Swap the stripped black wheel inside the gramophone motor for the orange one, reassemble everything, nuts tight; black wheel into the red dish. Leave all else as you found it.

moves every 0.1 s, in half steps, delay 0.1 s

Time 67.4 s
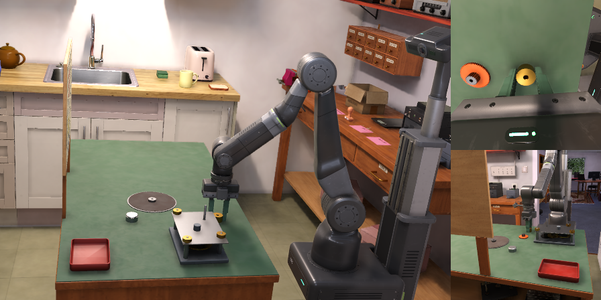C519 R513701664500600500599500516032e571572648

hold
hold
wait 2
R501474498
R501450498
R498444496500504500500
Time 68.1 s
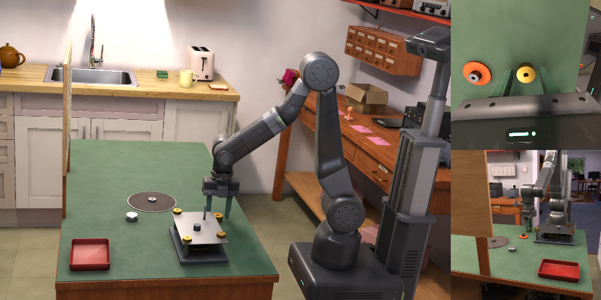C519 R513698664500600500599500516048e573572648

R489450491500512500492
R471452475500532500500
R455452458500554500500
R441458446500570500500
R434462439500580500500
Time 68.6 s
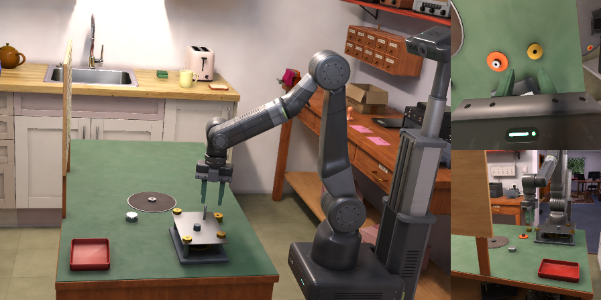C519 R505684657500600500599500485040e580570647

R431468437500584500500
R431476437499582502500
R437484442499576502500
R446492450500568500500
R461502466500550500500
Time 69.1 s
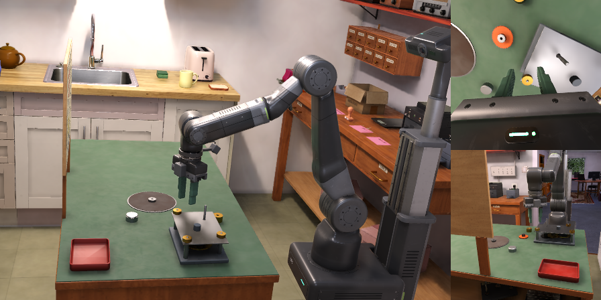C519 R487677640500600500561500421040e569573641

R476510479499530502500
R492506491
hold
R502500501
R502500501500502500500
